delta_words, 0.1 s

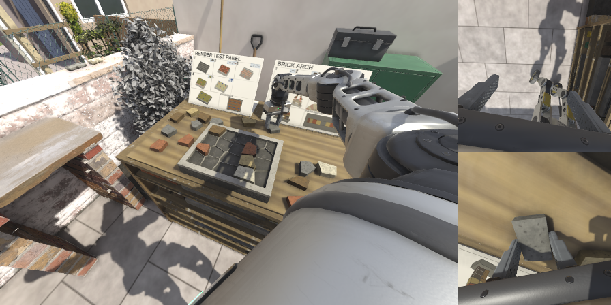R 215 461 618, 0 100 0, -96 0 -29, 45. L -494 140 -90, 0 100 0, 55 0 83, 110. Base. Head -37 47. Camera 498, 0 73 68, 100 0 0

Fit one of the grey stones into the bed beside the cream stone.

R up 1 near 1 tipaway 0 close 10 L right 0 B500500500 E500500
